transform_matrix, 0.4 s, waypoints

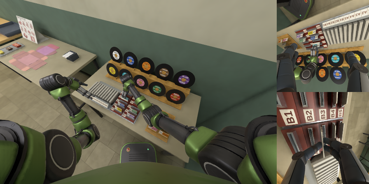R 570 123 105, -33 28 -90, -79 43 43, 0, tips 0 -9 145, 12 7 147, -12 7 147. L 502 363 314, 16 -42 -89, 82 56 -12, 126, tips 0 75 145, 12 -74 147, -12 -74 147. Base. Camera 106 2 878, 56 -1 -83, -2 -100 0
right matrix: -0.512 -0.793 -0.330 0.570 -0.855 0.434 0.283 0.123 -0.081 0.427 -0.901 0.105; gripper: 0.000; thumb: 0.000 -0.009 0.145; index: 0.012 0.007 0.147; middle: -0.012 0.007 0.147
left matrix: -0.554 0.817 0.161 0.502 0.710 0.565 -0.421 0.363 -0.434 -0.119 -0.893 0.314; gripper: 0.126; thumb: 0.000 0.075 0.145; index: 0.012 -0.074 0.147; middle: -0.012 -0.074 0.147
base: 0.000 0.000 0.000

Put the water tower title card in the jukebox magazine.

right matrix: -0.513 -0.795 -0.325 0.572 -0.854 0.434 0.287 0.127 -0.087 0.424 -0.901 0.102; thumb: 0.000 -0.003 0.142; index: 0.012 0.002 0.145; middle: -0.012 0.002 0.145
left matrix: -0.554 0.817 0.161 0.502 0.711 0.565 -0.420 0.363 -0.434 -0.118 -0.893 0.314
